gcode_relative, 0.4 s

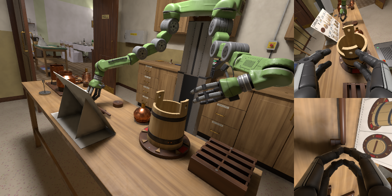R 666 -370 53, 34 0 -94, 94 10 34, 0, tips 19 -3 145, 18 5 146, -18 4 146, -18 -5 146. L 580 363 297, 18 -81 -56, -95 0 -31, 61, tips 18 38 147, 18 -39 147, -18 -39 147, -18 38 147. Base. Camera 1152 587 484, -71 -62 -35, -68 72 11

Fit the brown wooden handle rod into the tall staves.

T1 G91 G1 X-4.7 Y-2.8 Z-12.7
T1 M100 (thumb) -0.9 0.1 0.1
T2 G91 G1 X0.0 Y0.0 Z0.0 A0.0 B0.0 C0.0 S60.3
